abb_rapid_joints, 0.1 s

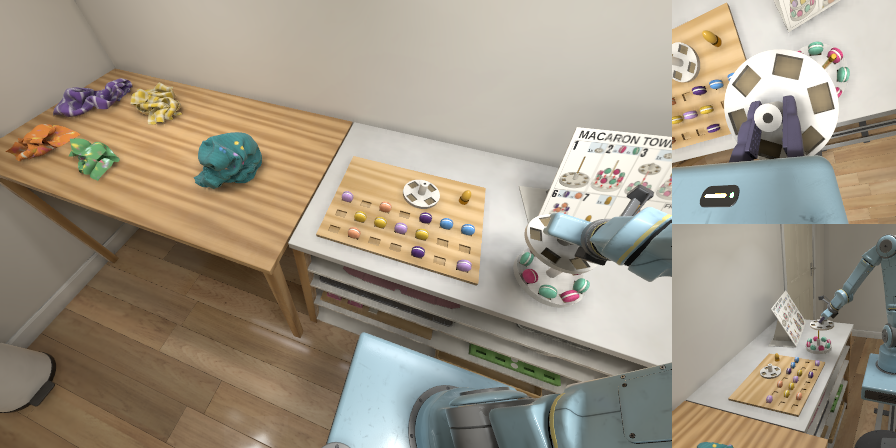R joints 65 14 46 139 7 -9 161, 462 -140 232, 63 -9 -77, -12 -99 1, 23. Torso joints 535. Base. Camera 8 209 712, 54 20 -82, 34 -94 0
MoveAbsJ [64.7,13.9,46.3,139.3,7.1,-8.5,161.1], vmax, fine, tool0;
g_MoveTo 22.9;
Set_torso [535.3];
Set_base [0.0,0.0,0.0];

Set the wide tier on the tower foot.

MoveAbsJ [66.2,15.0,46.4,138.3,6.2,-8.0,160.4], vmax, fine, tool0;
g_MoveTo 0.0;
Set_base [0.0,-0.2,0.0];
